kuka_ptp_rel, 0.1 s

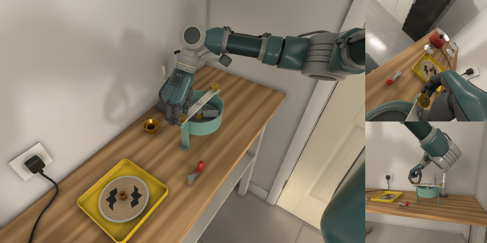R joints 40 35 -44 84 84 -83 -75, 506 -107 153, 2 -1 -100, -25 97 -2, 29, tips 14 25 124, 24 69 126, 6 69 125, -10 40 65, -22 39 59. Torso joints 900. Base. Camera 122 220 640, 53 -46 -71, -69 -73 -4

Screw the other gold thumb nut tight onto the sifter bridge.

PTP_REL {A1 3.16, A2 -2.59, A3 -3.06, A4 -4.18, A5 0.18, A6 -6.23, A7 -10.77}
GRIP(22.4)
SET_thumb({thumb_x 0.0, thumb_y 4.0, thumb_z 0.0})
SET_index({index_x 0.0, index_y -4.0, index_z 0.0})
SET_middle({middle_x 0.0, middle_y -3.3, middle_z 0.0})
